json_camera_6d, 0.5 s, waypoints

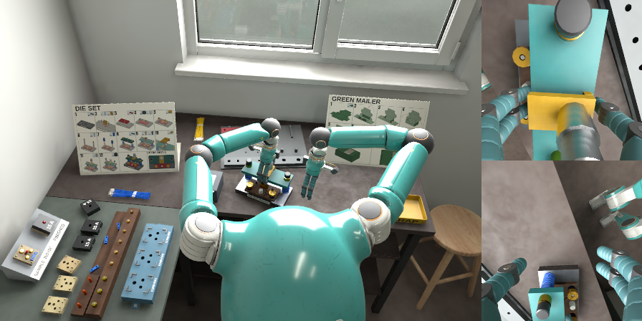R 264 95 1465, -1 72 69, -44 62 -65, 90, tips 0 -54 145, 12 53 147, -12 53 147. L 108 51 1587, 0 72 69, 44 -62 65, 73, tips 0 46 146, 12 -44 147, -12 -44 147. Base. Camera 1979, 1 -72 -69
{"right": {"position": [0.264, 0.095, 1.465], "rotation": [0.898, 0.309, -0.313, -0.439, 0.618, -0.652], "gripper": 0.090, "thumb": [0.000, -0.054, 0.145], "index": [0.012, 0.053, 0.147], "middle": [-0.012, 0.053, 0.147]}, "left": {"position": [0.108, 0.051, 1.587], "rotation": [-0.900, -0.304, 0.312, 0.436, -0.624, 0.649], "gripper": 0.073, "thumb": [0.000, 0.046, 0.146], "index": [0.012, -0.044, 0.147], "middle": [-0.012, -0.044, 0.147]}, "base": [0.000, 0.000, 0.000]}

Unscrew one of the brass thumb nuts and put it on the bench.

{"right": {"position": [0.264, 0.094, 1.465], "rotation": [0.898, 0.309, -0.313, -0.439, 0.618, -0.652], "gripper": 0.090, "thumb": [0.000, -0.055, 0.145], "index": [0.012, 0.053, 0.147], "middle": [-0.012, 0.053, 0.147]}, "left": {"position": [0.107, 0.050, 1.587], "rotation": [-0.900, -0.304, 0.312, 0.436, -0.624, 0.649], "gripper": 0.050, "thumb": [0.000, -0.004, 0.128], "index": [0.012, -0.003, 0.136], "middle": [-0.012, -0.003, 0.136]}, "base": [0.000, 0.000, 0.000]}
